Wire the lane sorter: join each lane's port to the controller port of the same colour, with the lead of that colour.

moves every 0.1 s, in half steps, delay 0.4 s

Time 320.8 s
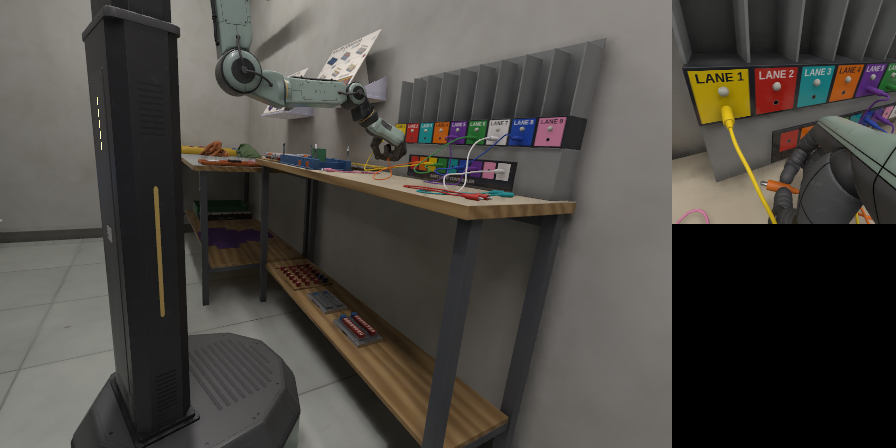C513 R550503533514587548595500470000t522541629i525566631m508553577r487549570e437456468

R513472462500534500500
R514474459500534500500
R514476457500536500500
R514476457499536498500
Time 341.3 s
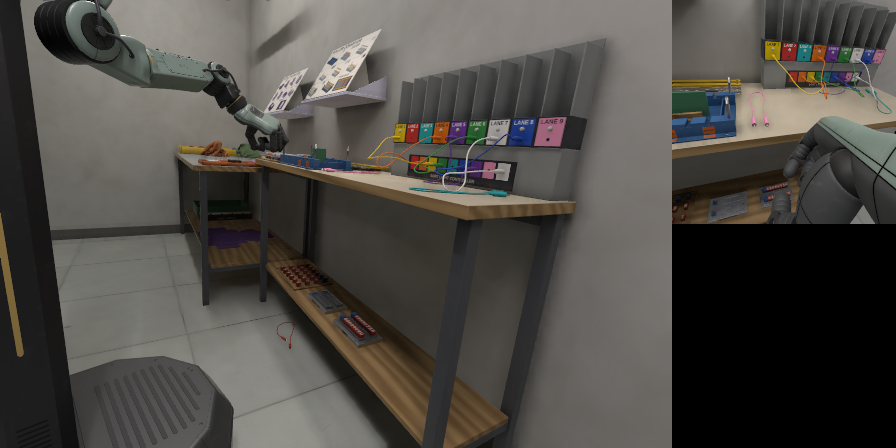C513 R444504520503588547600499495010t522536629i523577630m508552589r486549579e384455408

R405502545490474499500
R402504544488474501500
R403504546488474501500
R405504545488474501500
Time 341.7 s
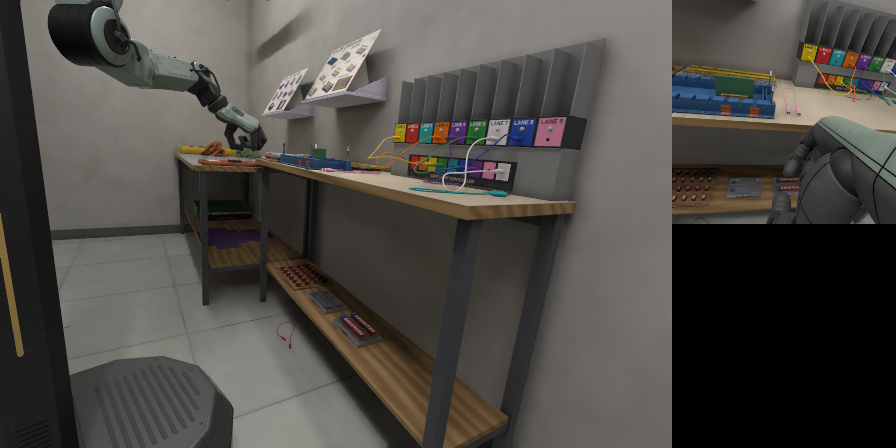C513 R423505529497591540599497514010t522536629i523577630m508552589r486549579e389455412

R405502545490474499500
R408502543490476499500
R421502536490480499500
R438500530493484500500
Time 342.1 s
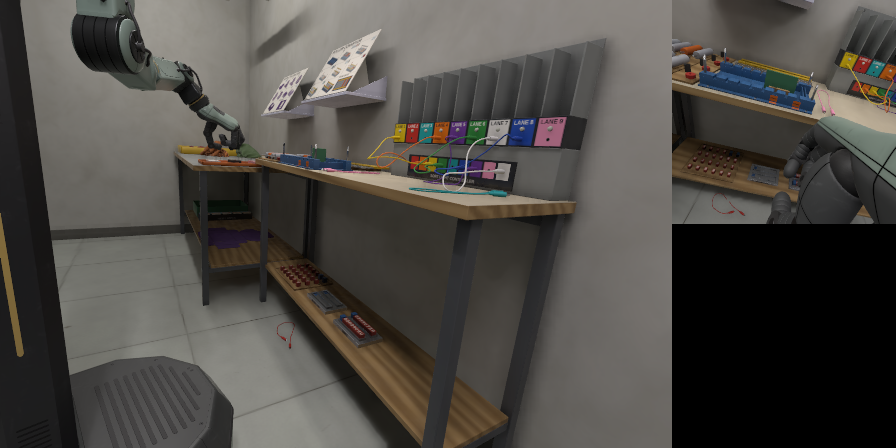C513 R401506538491595531595498533010t522536629i523577630m508552589r486549579e390456422

R467500515497490502500
R491500504
hold
R503498501500500500500
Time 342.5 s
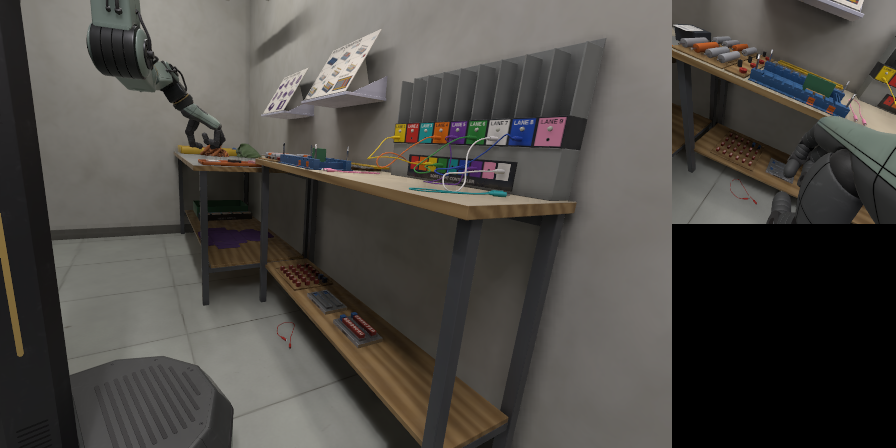C513 R383507546489597523588499547010t522536629i523577630m508552589r486549579e388456432

hold
B506500500
B517500500
B529500500
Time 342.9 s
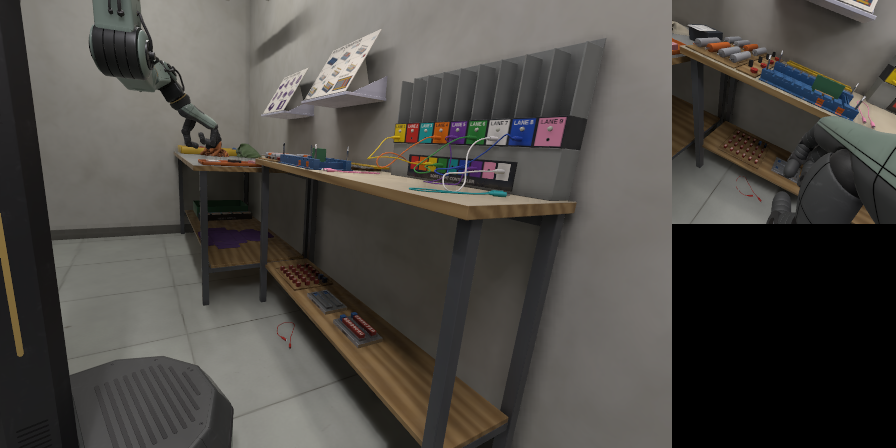C513 R382507547487597522588500548010t522536629i523577630m508552589r486549579e387456433

R505504504 B538500500
B546500500
B552500501
B555500501
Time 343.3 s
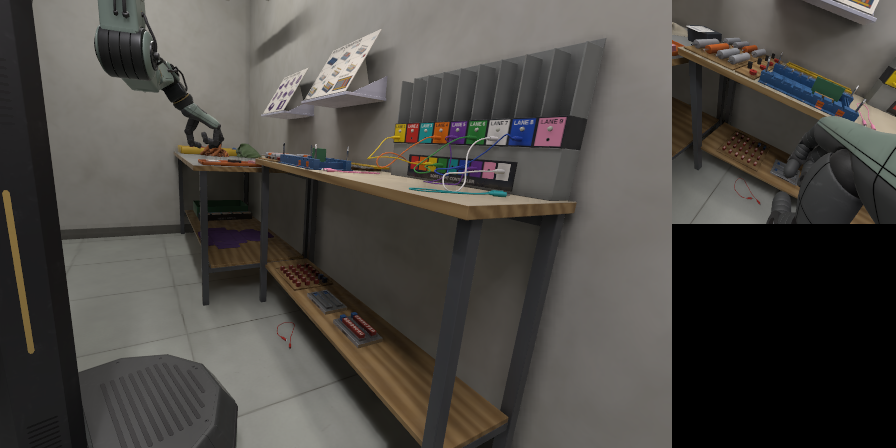C513 R387506551488597523588500548010t522536629i523577630m508552589r486549579e392456438

B554500500
B551500500
B546500500
B539500500
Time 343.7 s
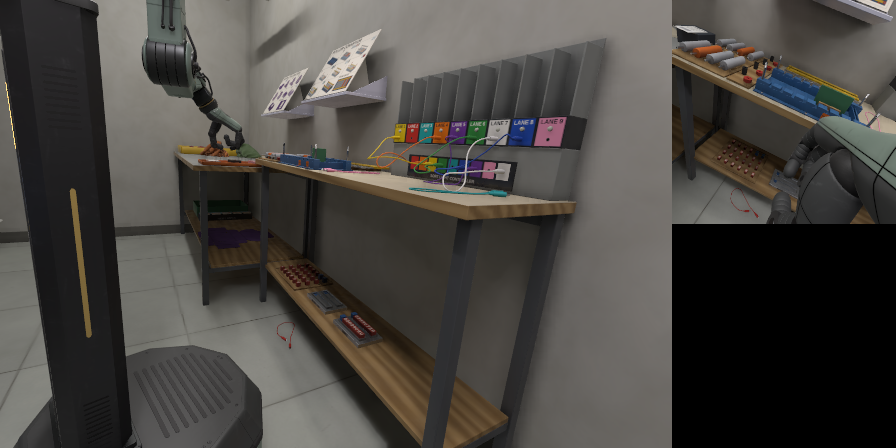C513 R403507567488597522588500548010t522536629i523577630m508552589r486549579e409456453

B529500500
B518500501
hold
hold
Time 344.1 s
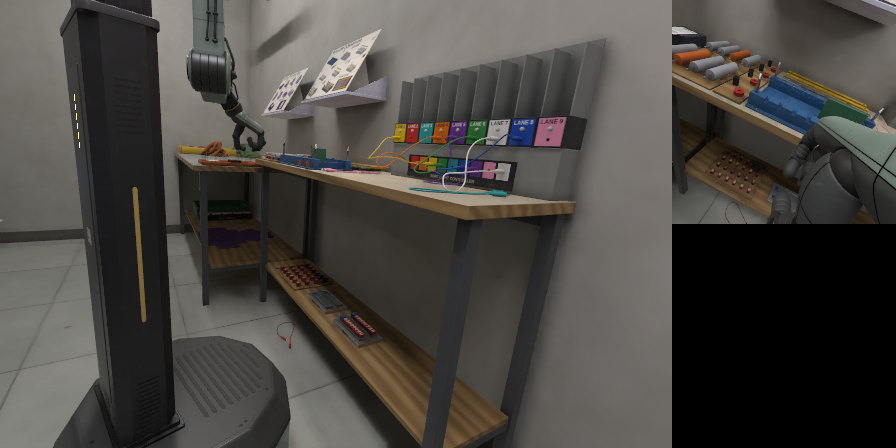C513 R418507582487597522588501548010t522536629i523577630m508552589r486549579e424456468

hold
hold
hold
hold
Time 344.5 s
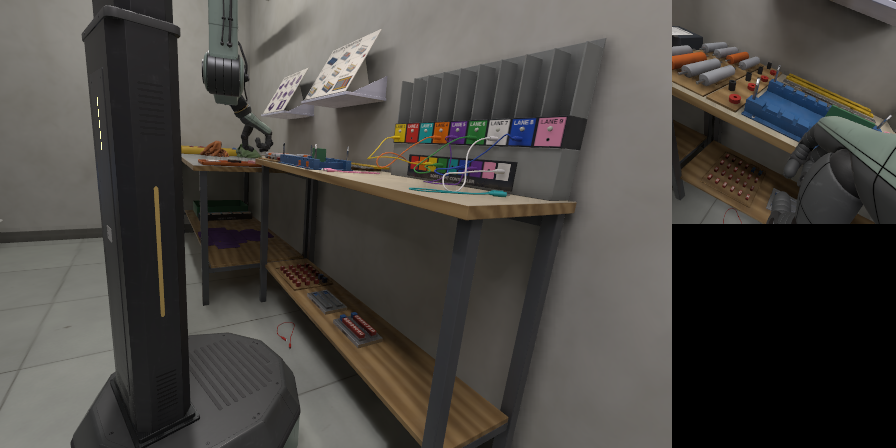C513 R421507585487597522587500548010t522536629i523577630m508552589r486549579e427456471

hold
hold
hold
R500504500
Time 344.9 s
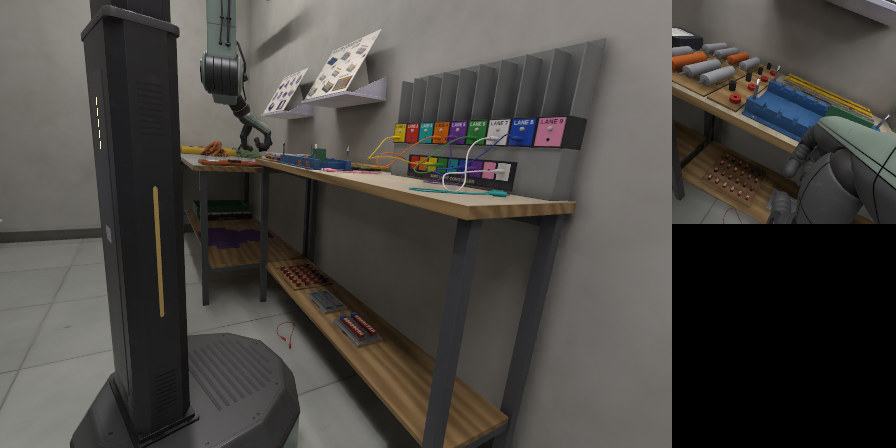C513 R421507585487597522588500548010t522536629i523577630m508552589r486549579e427456471

R501510502e500510500
R500516500e500520500
R500522500e500526500
R500528500e500528500
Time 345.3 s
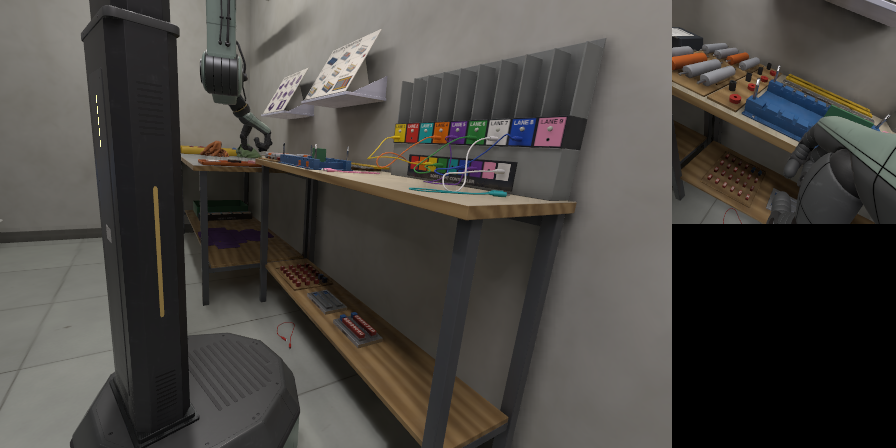C513 R421507585487597522588500548010t522536629i523577630m508552589r486549579e427456471

R500534500e500534500
R500540500e500540500
R500544500e500542500
R500550500e500540500
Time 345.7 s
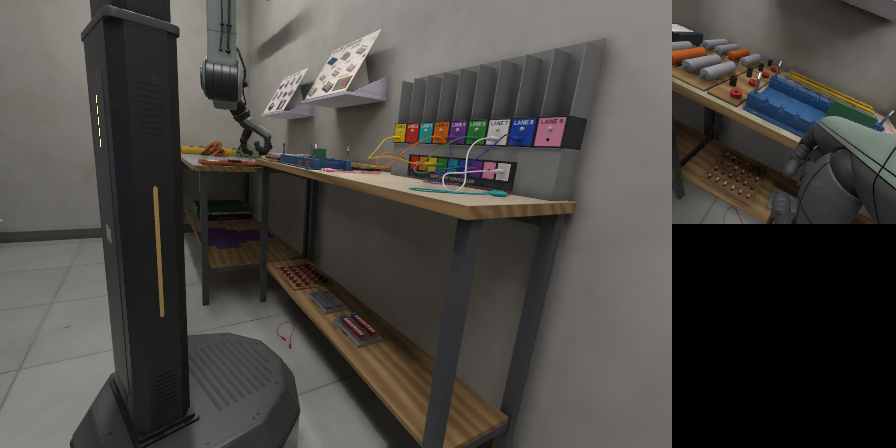C513 R421512585487597522588500548010t522536629i523577630m508552589r486549579e427461471

R500546500e500540500
R502542499e500540500
R502540499e500540500
R500538500e500540500
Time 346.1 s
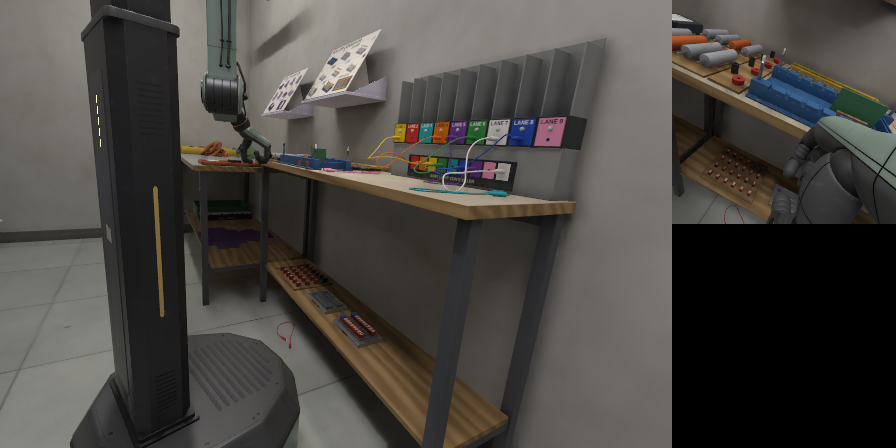C513 R421522585487597522587500548010t522536629i523577630m508552589r486549579e427470471

R500538500e500540500
R500540500e500540500
R500542500e500540500
R500540500e500540500
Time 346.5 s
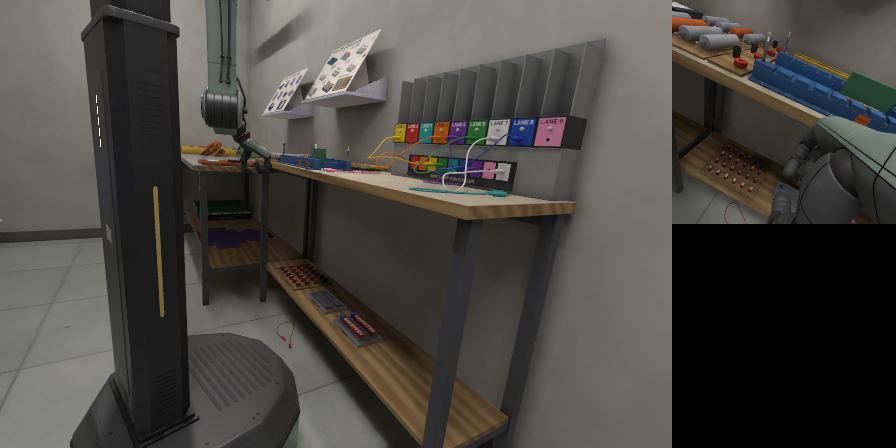C513 R421532585487597522588500548010t522536629i523577630m508552589r486549579e427479471

R500540500e500540500
R500538500e500540500
R500536500e500540500
R500540500e500540500
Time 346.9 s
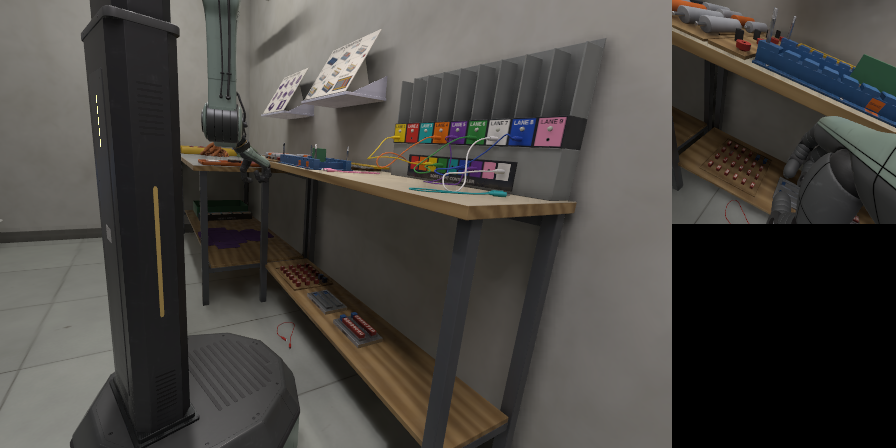C513 R421541585487597522588500548010t522536629i523577630m508552589r486549579e427488471

R500542500e500540500
R500540500e500540500
R500536500e500540500
R499540498e500540500
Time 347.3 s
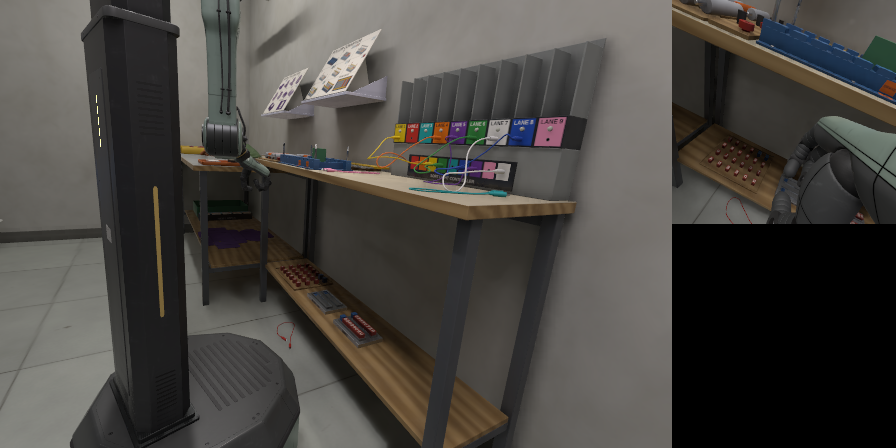C513 R421550585487597522588500548010t522536629i523577630m508552589r486549579e427497471

R499542498e500540500
R500540500e500540500
R501538502e500540500
R500540500e500540500
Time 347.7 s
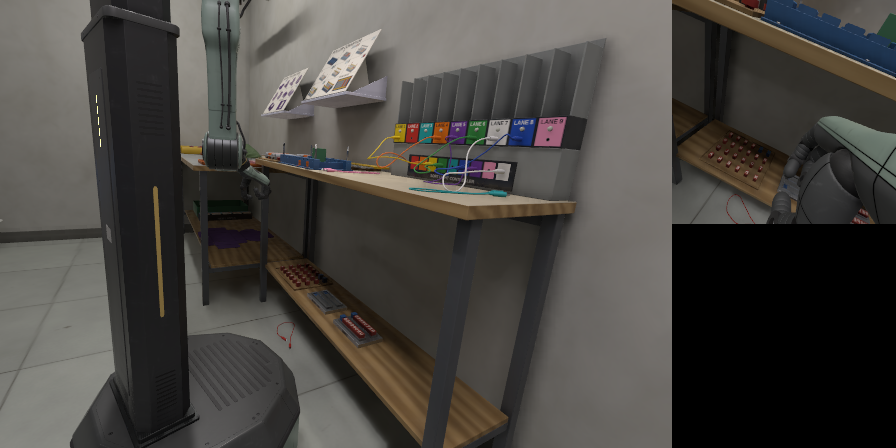C513 R421559585487597522588500548010t522536629i523577630m508552589r486549579e427506471

R500540500e500540500
R500538500e500540500
R500538500e500540500
R500540500e500540500
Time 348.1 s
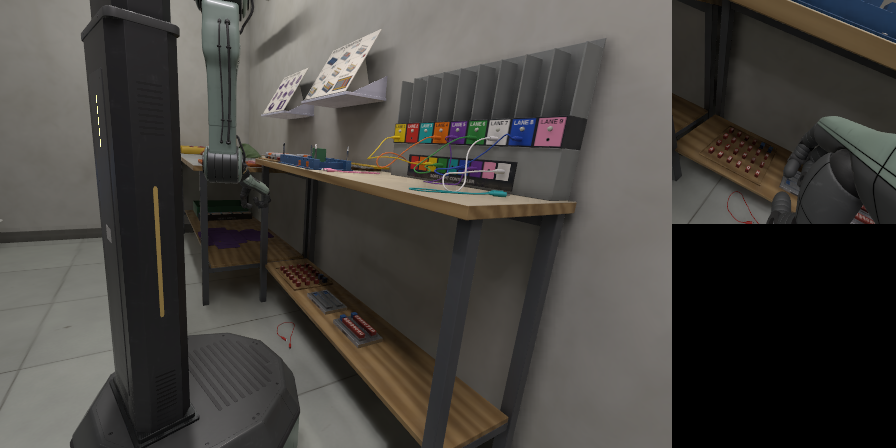C513 R421568585487597522588500548010t522536629i523577630m508552589r486549579e427515471

R502538499e500540500
R502538499e500540500
R500540500e500540500
R500542500e500540500
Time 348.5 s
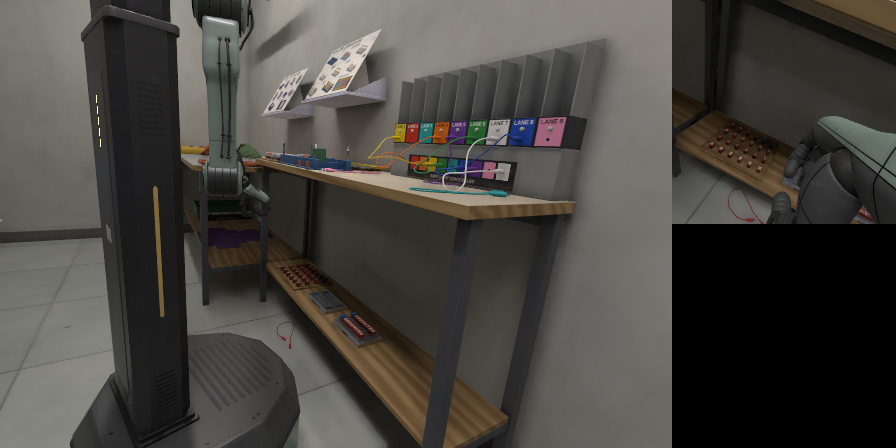C513 R421577585487597522588500548010t522536629i523577630m508552589r486549579e427524471

R500540500e500540500
R500538500e500540500
R500540500e500540500
R500540500e500540500
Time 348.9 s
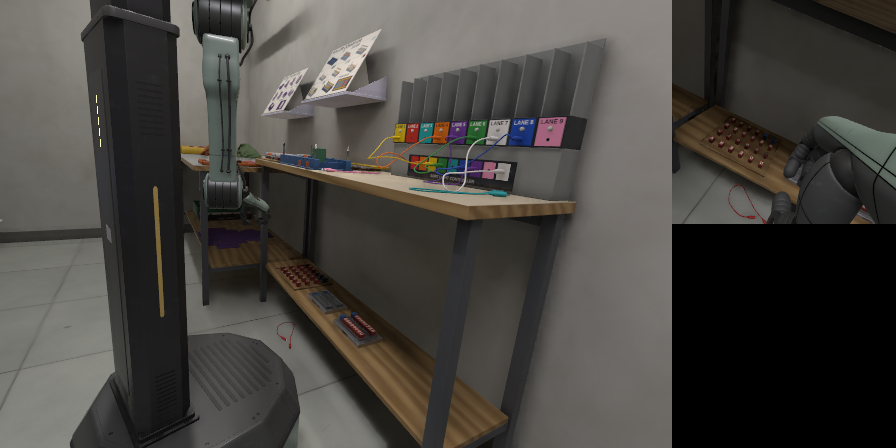C513 R421586585487597522588500548010t522536629i523577630m508552589r486549579e427533471

R500540500e500540500
R500538500e500540500
R500536500e500540500
R500534500e500540500
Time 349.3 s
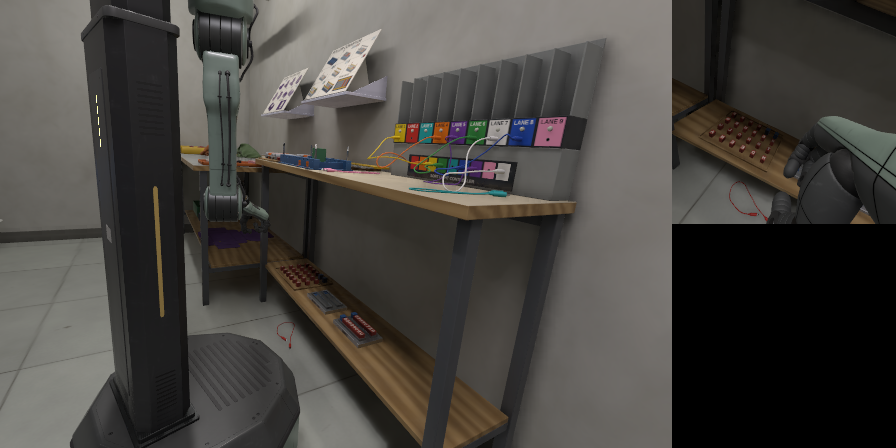C513 R421595585487597522588500548010t522536629i523577630m508552589r486549579e427542471

R500528500e500538500
R500520500e500528500
R500514500e500516500
R500510500e500508500
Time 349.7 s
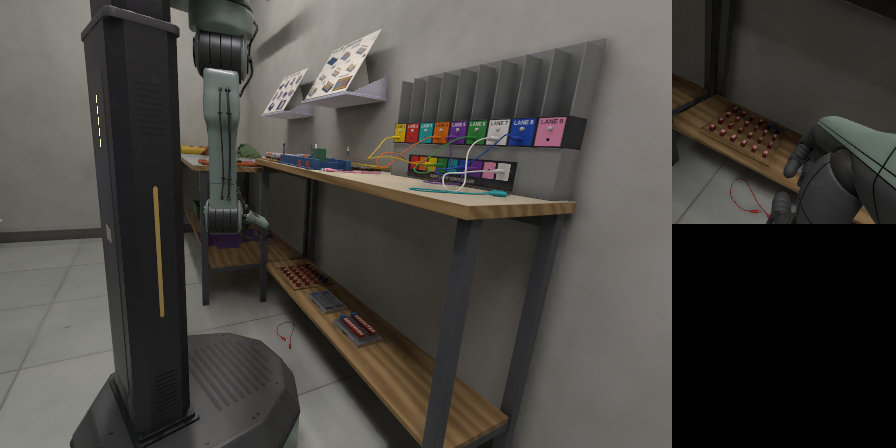C513 R421603585487597522588500548010t522536629i523577630m508552589r486549579e427551471

hold
hold
hold
R500504500
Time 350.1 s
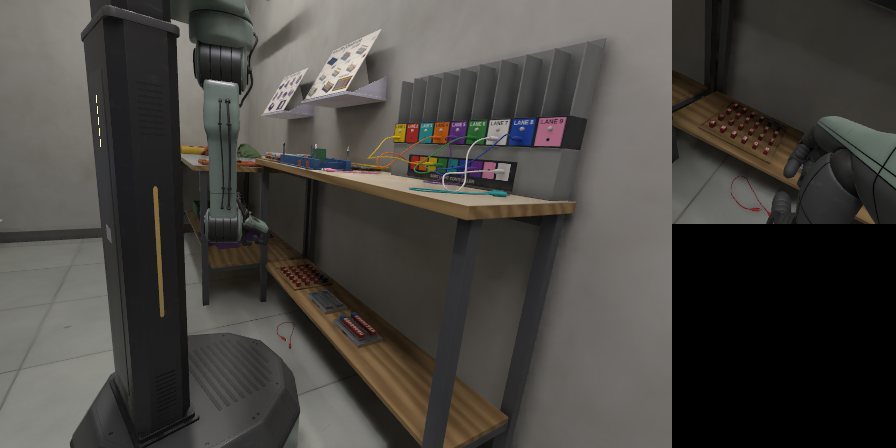C513 R421607585487597522588500548010t522536629i523577630m508552589r486549579e427556471

R500508500e500508500
R500516500e500518500
R500522500e500524500
R500528500e500528500
R500534500e500534500
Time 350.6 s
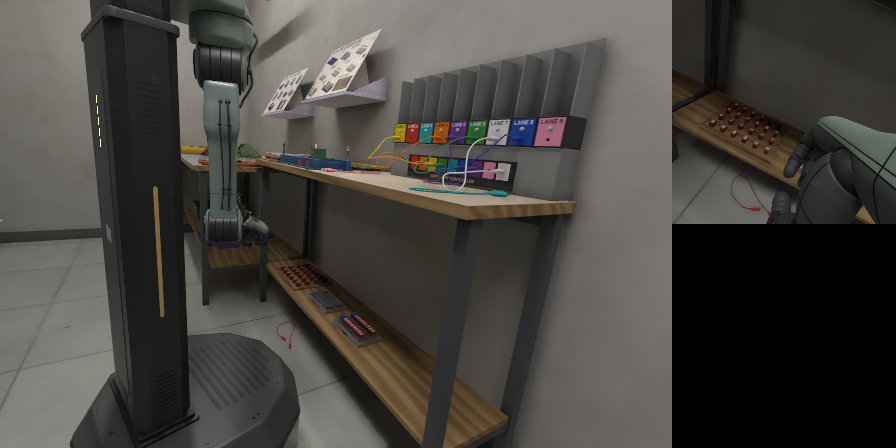C513 R421608585487597522588500548010t522536629i523577630m508552589r486549579e427556471

R500540500e500538500
R500546500e500540500
R500548500e500540500
R500546500e500540500
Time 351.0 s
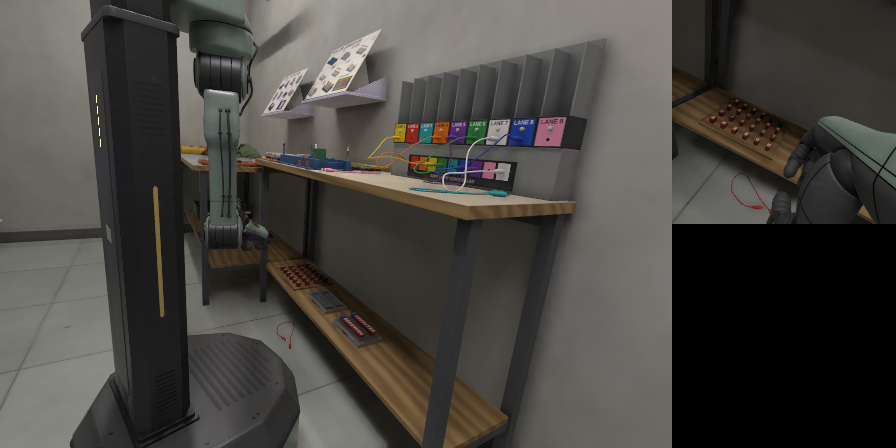C513 R421614585487597522588500548010t522536629i523577630m508552589r486549579e427563471

R500540500e500540500
R500540500e500540500
R500540500e500540500
R500540500e500540500
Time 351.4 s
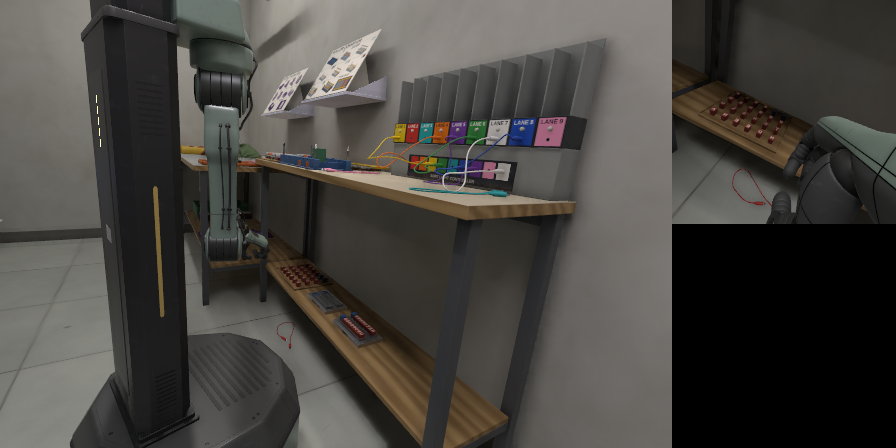C513 R421625585487597522588500548010t522536629i523577630m508552589r486549579e427572471

R500540500e500540500
R500538500e500540500
R500540500e500540500
R500540500e500540500
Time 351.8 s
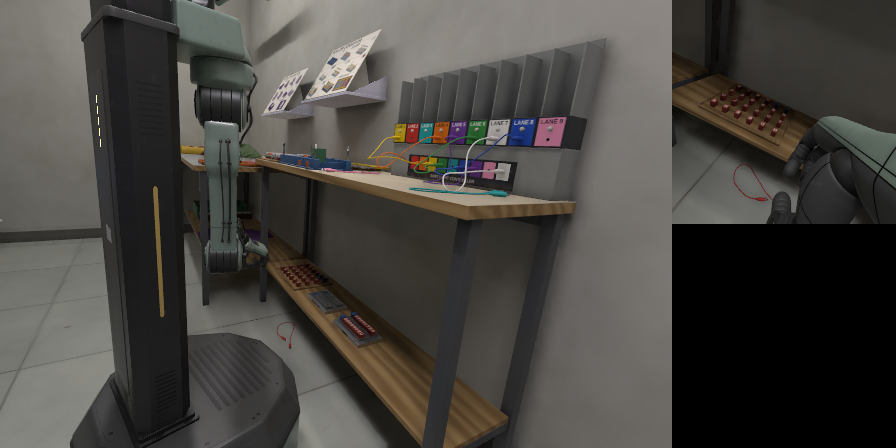C513 R421634585487597522588500548010t522536629i523577630m508552589r486549579e427581471

R500538500e500540500
R500540500e500540500
R500540500e500540500
R500538500e500540500
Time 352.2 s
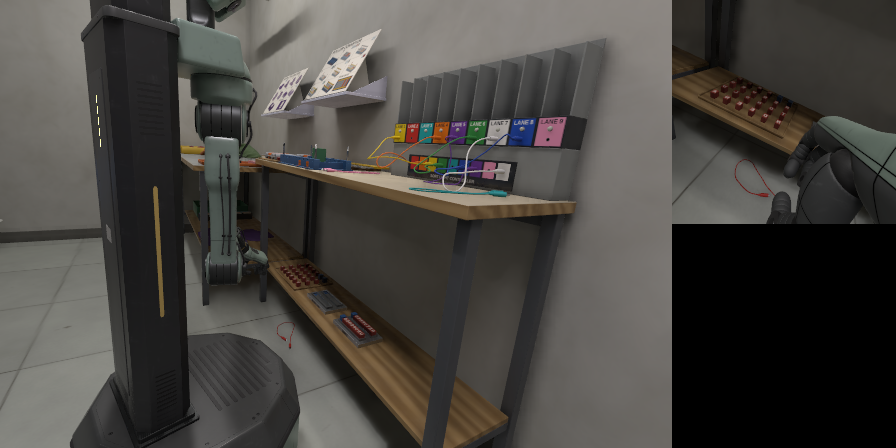C513 R421643585487597522588500548010t522536629i523577630m508552589r486549579e427590471

R500538500e500540500
R500542500e500540500
R500540500e500540500
R500538500e500540500
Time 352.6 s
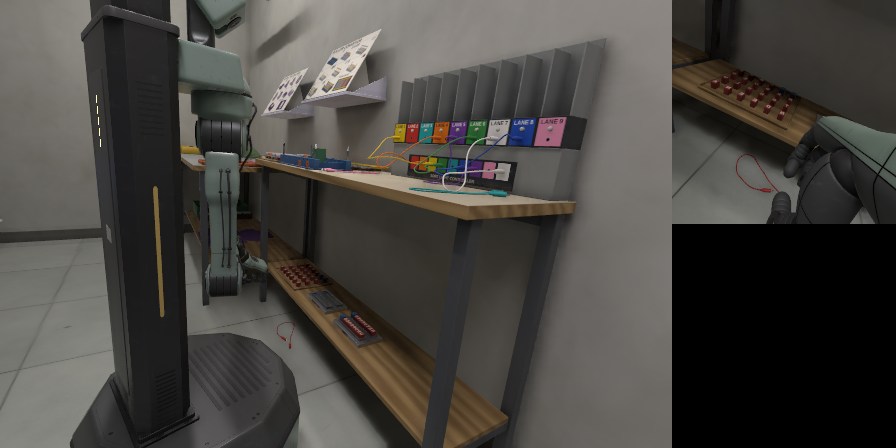C513 R421651585487597522588500548010t522536629i523577630m508552589r486549579e427599471

R500540500e500540500
R500540500e500540500
R500542500e500540500
R500540500e500540500
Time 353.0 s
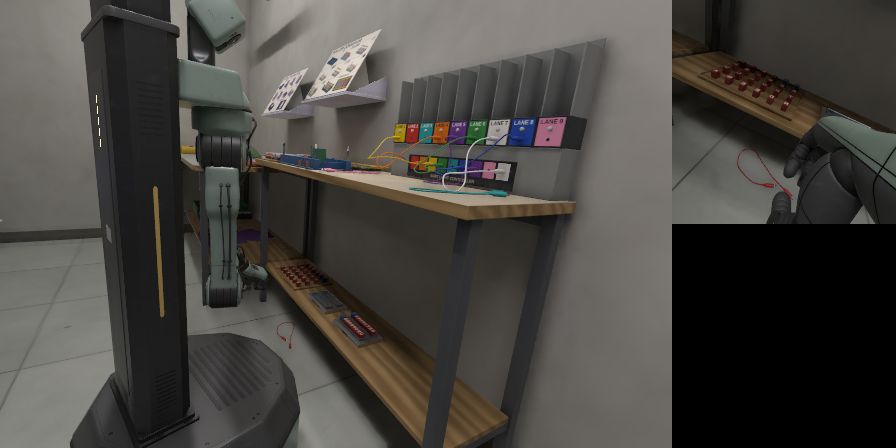C513 R421659585487597522588500548010t522536629i523577630m508552589r486549579e427606471

R502538499e500540500
R502540499e500540500
R500542500e500540500
R500540500e500540500
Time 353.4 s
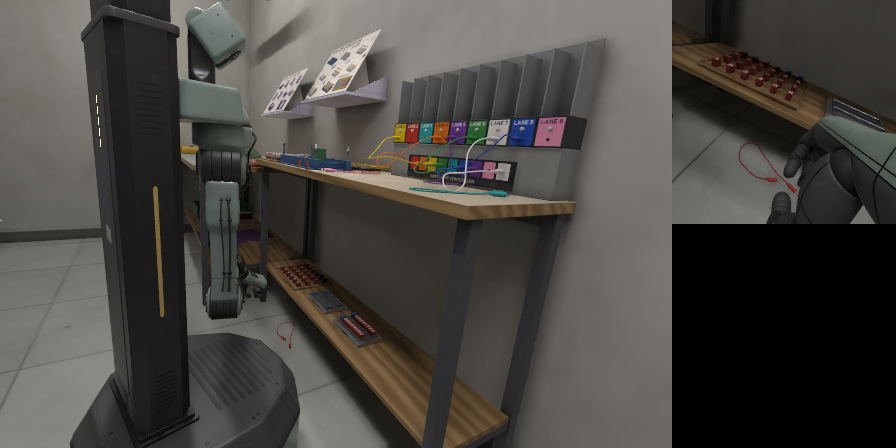C513 R421670585487597522588500548010t522536629i523577630m508552589r486549579e427617471

R500536500e500540500
R500538500e500540500
R500540500e500540500
R500540500e500540500
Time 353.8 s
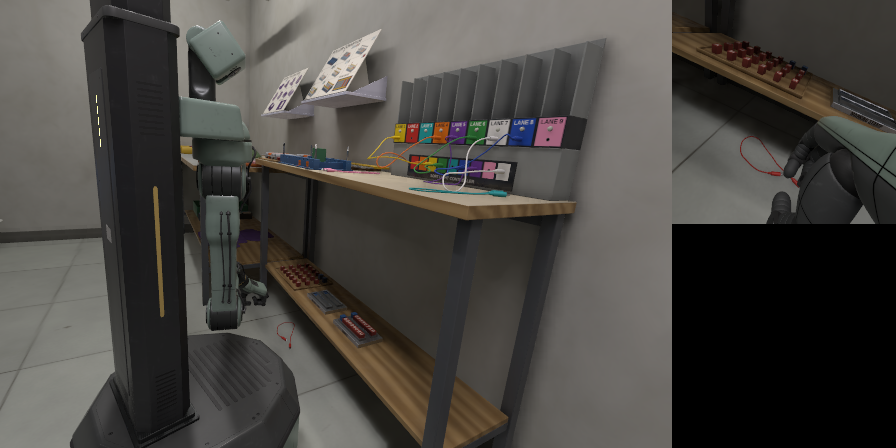C513 R421679585487597522588500548010t522536629i523577630m508552589r486549579e427626471

R500540500e500540500
R500540500e500540500
R500540500e500540500
R500536500e500540500
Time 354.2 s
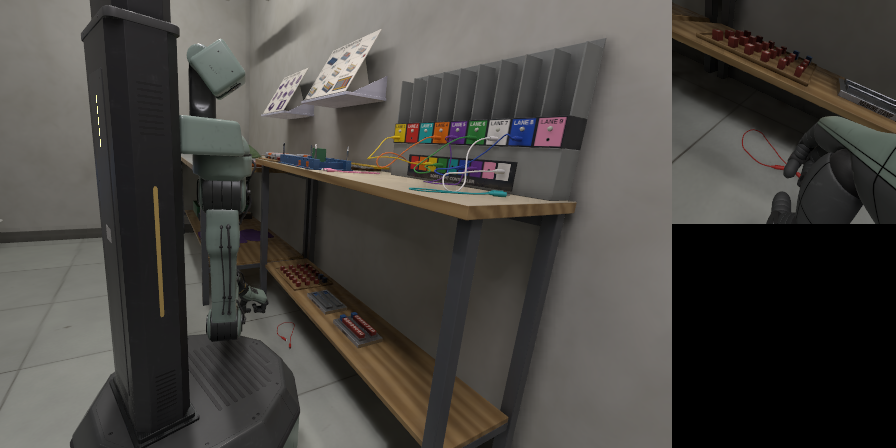C513 R421688585487597522588500548010t522536629i523577630m508552589r486549579e427635471

R500528500e500540500
R500522500e500534500
R500516500e500520500
R500508500e500508500
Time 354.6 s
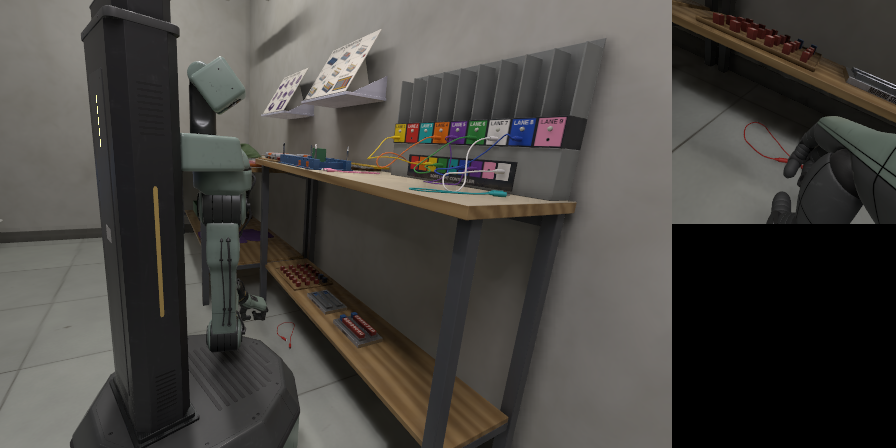C513 R421696585487597522588500548010t522536629i523577630m508552589r486549579e427644471

hold
R500502500
hold
hold
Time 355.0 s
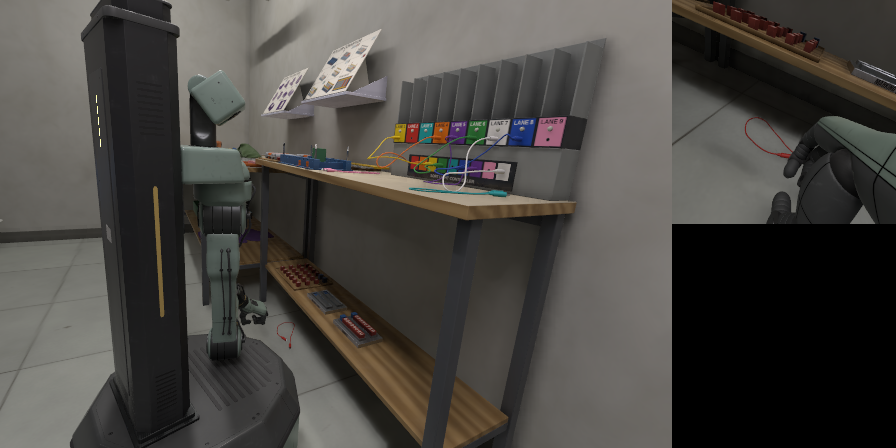C513 R421700585487597522588500548010t522536629i523577630m508552589r486549579e427649471

R503504505t500501500i500499500
hold
R501502502t500504499i500497499m500500499r500500499
Rt500502500i500498500m500501500r500500501
Rt500502499i500498499r501500500
Rt501504498i501495498m500500497r500500497
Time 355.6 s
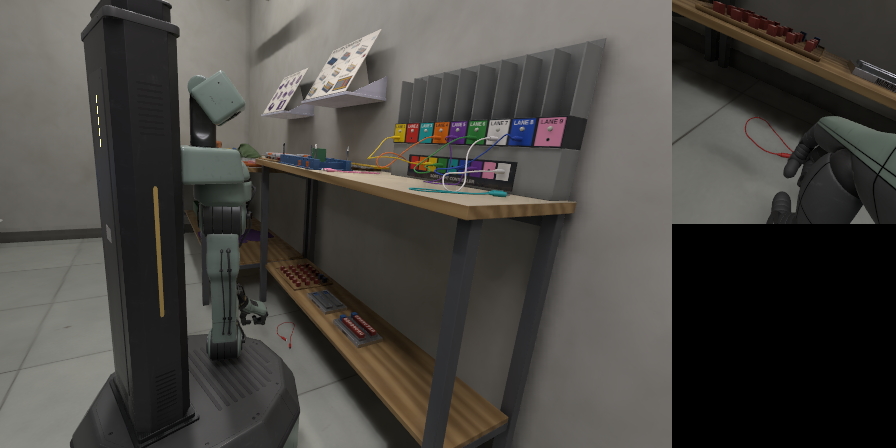C513 R422700585487597522588500548009t522536629i523577630m508552589r486549579e427649471

R502502503t500498500i500500501m500500501r500500501
R515500522495498496500t500500499i500498500m500499500r500499500
R529500543488498493500t499498501i499502501m500500502r500500502
R540500560486498493500
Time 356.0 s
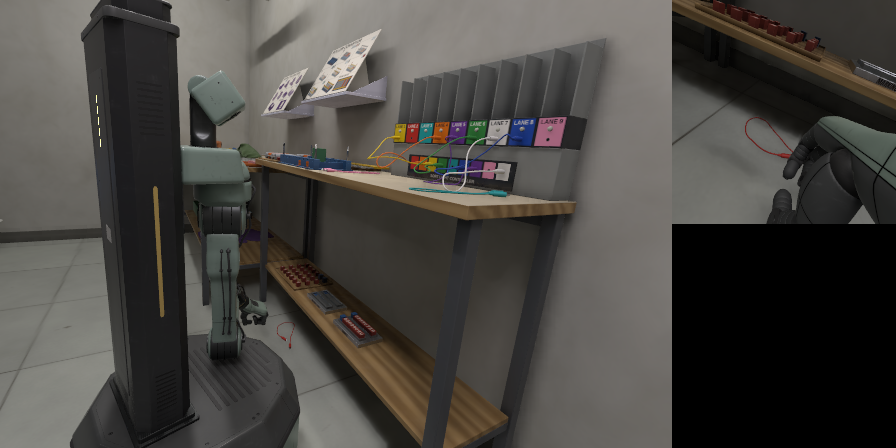C513 R422700585487597522588500548004t523540628i524574629m508553588r487549579e427649471

R543502567487496492500
R546514565487496492500
R547530560490498492500
R544548550
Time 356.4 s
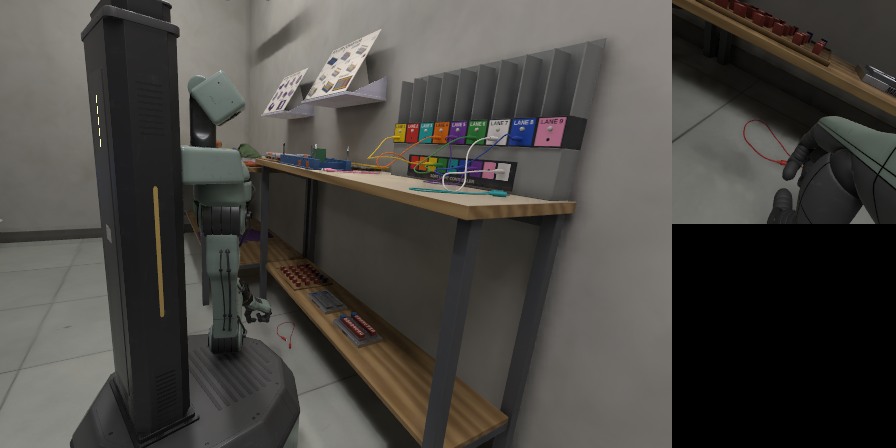C513 R428701594491598515587500550005t522539628i524574630m508552589r486548580e425647482

R538560539
R536566531500500500500
R533566528
R522560519
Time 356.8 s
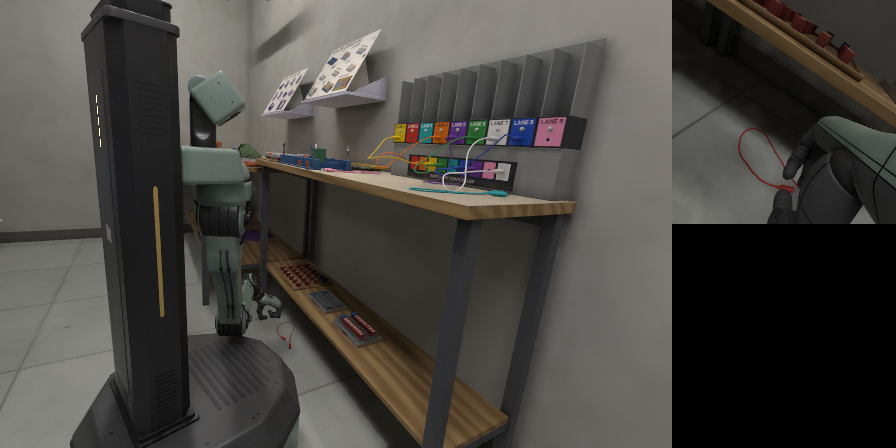C513 R438707607495600507586500551006t522538628i524574630m508552589r486549580e426643498

R510548508
R501528502
R500510500
hold
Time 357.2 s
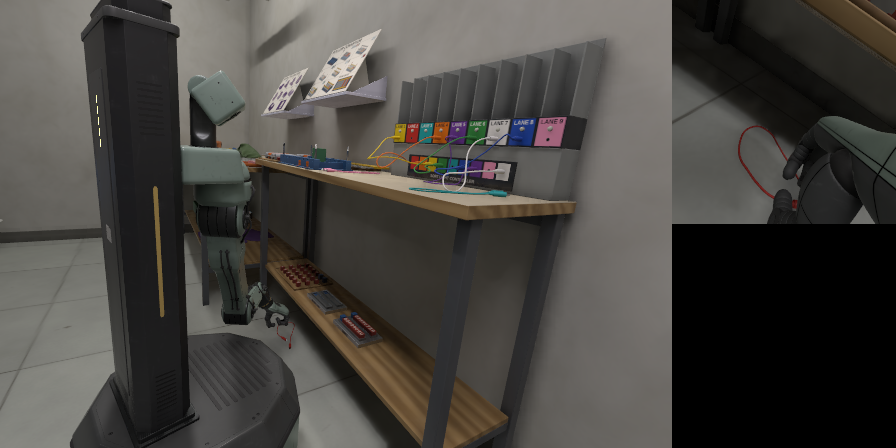C513 R445721613495600506586501551006t522538628i524574630m508552589r486549580e427639508

hold
R500516500502502499500
R500532500500504500500
R500534500
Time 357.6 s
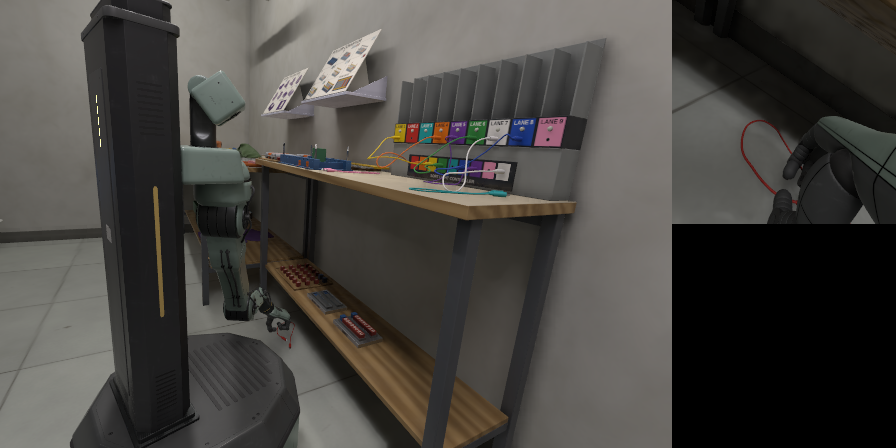C513 R445725613495600507586500551006t522538628i524574630m508552589r486549580e427638509

R501524502
R500514500
hold
Rt501500501
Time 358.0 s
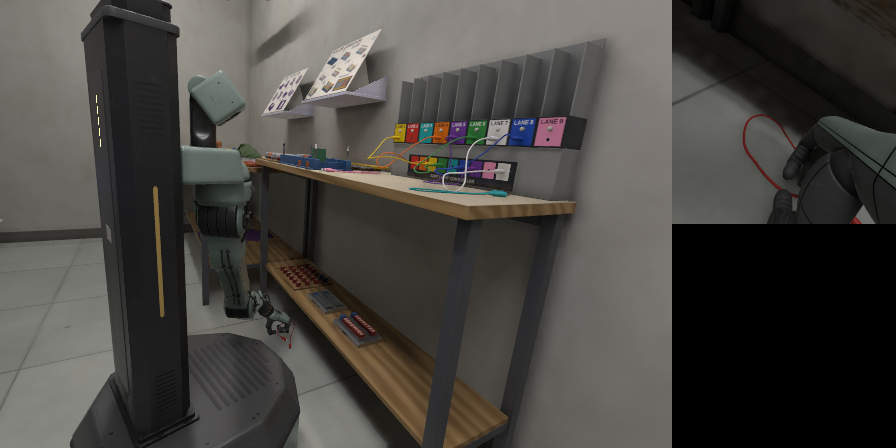C513 R446731613495600507587500550006t522538628i524574630m508552589r486549580e427636513

Ri500501501
R499504498502500499500t501502501i500500501
R499504498502500496500t501504501i501496501
R499504498503500493500
Ri500495500
Rt500503500i500495500
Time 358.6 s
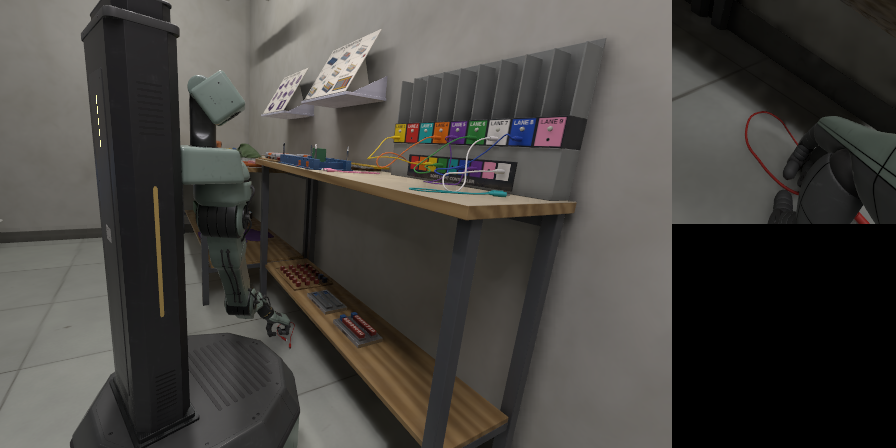C513 R446732613496600508587500550006t521538628i524574630m508552589r486549580e427636513

Ri500495500
Rt501503500i501495500
Rt501504500i501495500
hold
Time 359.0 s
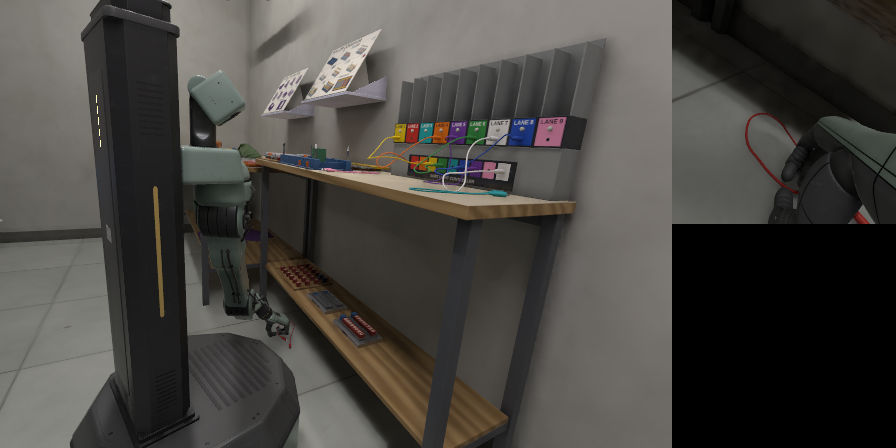C513 R445731613499600510587496550001t522541628i524570631m508552589r486549580e426636513

Rt500504500i500495499
Rt500504500
Ri501496499
R501504497t500504500
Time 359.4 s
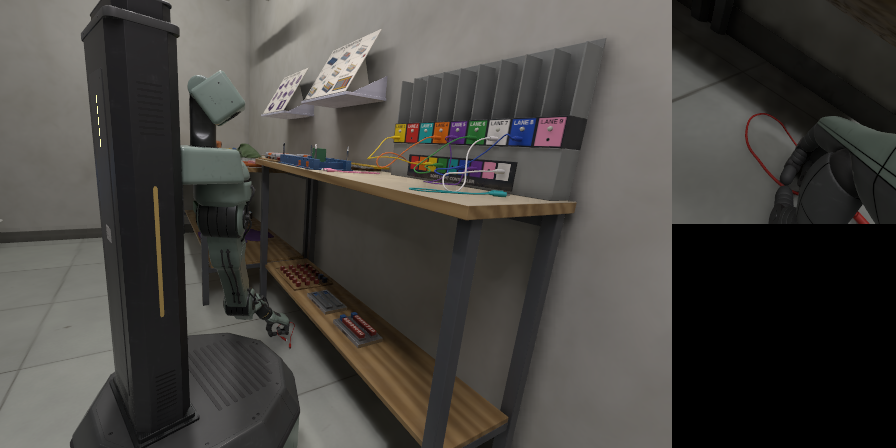C513 R446732614499600510587496550000t522544628i525564631m508552589r486549580e426636513

R501494497t500502499
R501478497t501507497i501493496m500500497r500500497
R499458498t501511493i502488492m500500496r500500496
R495446496t501512493i502488492
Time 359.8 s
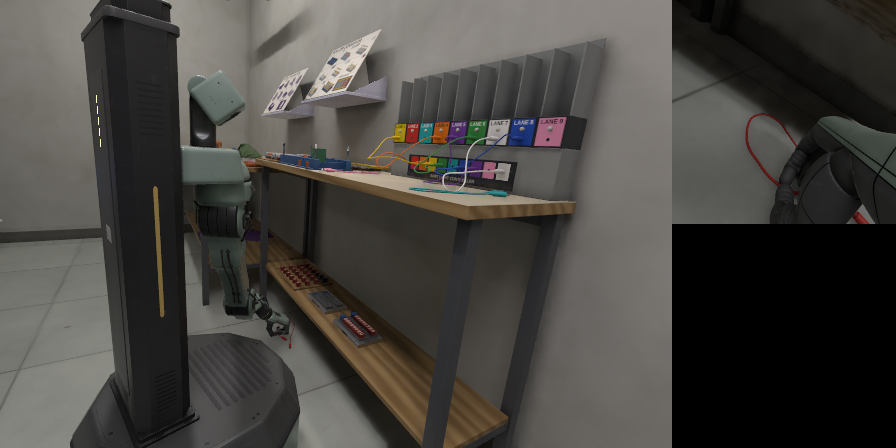C513 R446731614499600510587496550000t522546629i525563631m508552589r486549580e426636513

R489440491m500500496r500500497
R484440484m500500496r500500497
R479442480m500500496r500500497
R474446476m500500496r500501497
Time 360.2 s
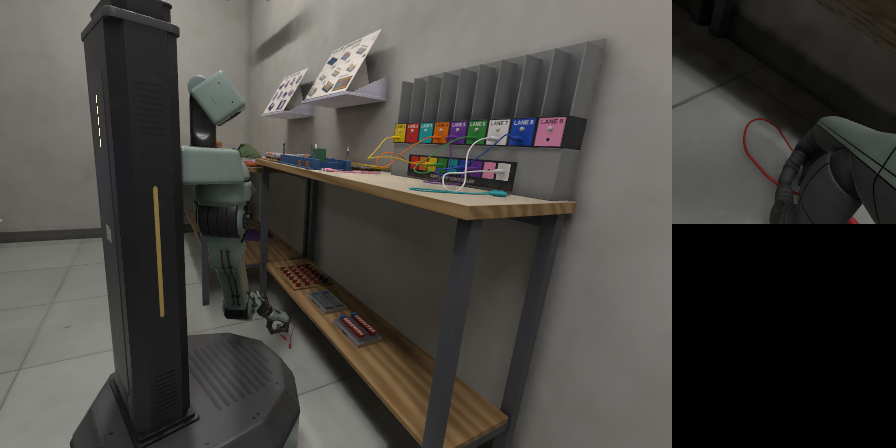C513 R445725613499600510587496550000t522546629i525562631m508553586r486549577e426639508

R469450472m500500496r500501497
R470452470r500501497
R470452470m500501497r500501497
R472452469500500500500r500501497
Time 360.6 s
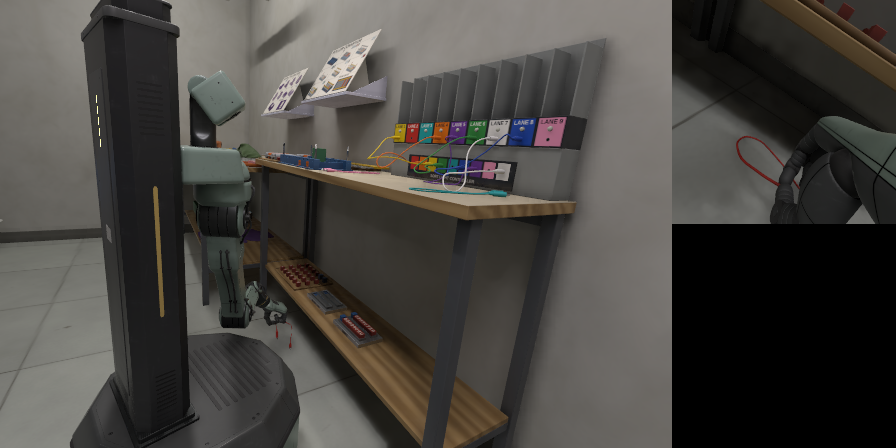C513 R441712609499600510587496550000t522547629i525562631m508553581r486549573e425642499

R475452466503500501500m500501498r500501498
R480452463504500499500r500501499
R482454459506500498500
R482454459507500500500
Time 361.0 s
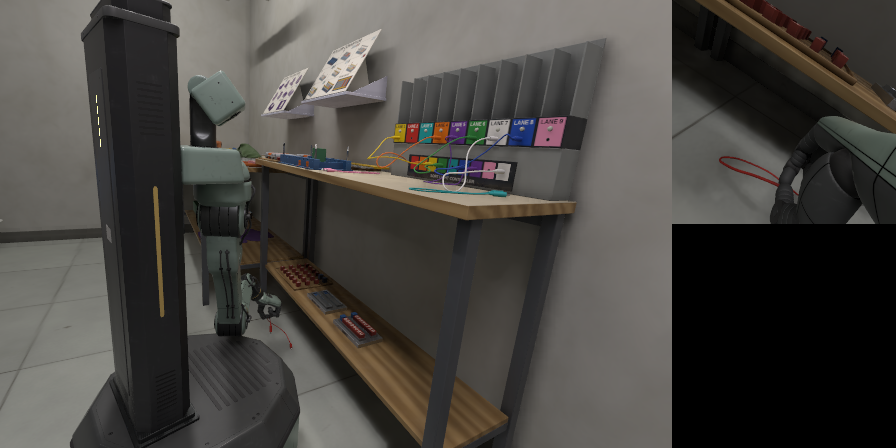C513 R435700603499599510587496550000t522547629i525562631m508553577r486550569e424645492

R485452460508500502500
R486452461507500500500
R486452461507502500500
R487450463507502500500
